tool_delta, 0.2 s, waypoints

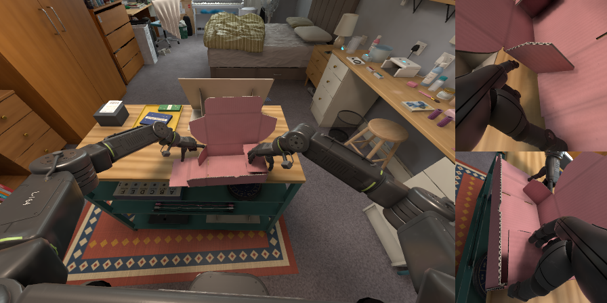R 124 511 374, 2 100 -2, -87 3 50, 66, tips 13 1 104, 18 78 106, 4 80 105, -11 78 102, -23 77 91. L -162 589 489, 6 100 3, -92 7 -38, 78, tips 23 13 101, 22 -121 81, 5 -34 54, -8 -31 50, -18 -32 46. Base. Camera 1401, 0 76 65, 100 0 0

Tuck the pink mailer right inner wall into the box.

R492500504491501476499t500500500i500501500m500498500r500500500l499502499 L503503512504500499485t508491502i500500500m500501501r500500500l501500500 B500500500
